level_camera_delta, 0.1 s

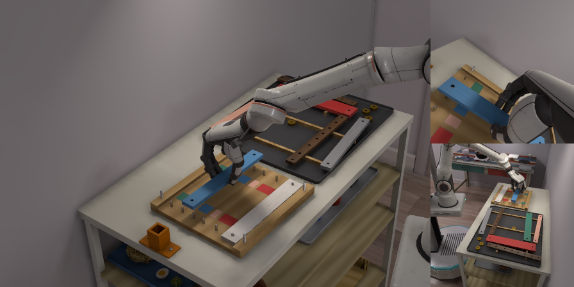R -20 1051 1426, -1 100 2, -76 -2 66, 35, tips 21 38 176, 33 94 178, 9 95 178, -14 60 80, -31 59 72. Base. Camera 1132, -2 55 83, 100 4 0

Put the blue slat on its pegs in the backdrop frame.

R499514498500500500485t501515496i499493498m500493497r500500500l501500500 B500500500
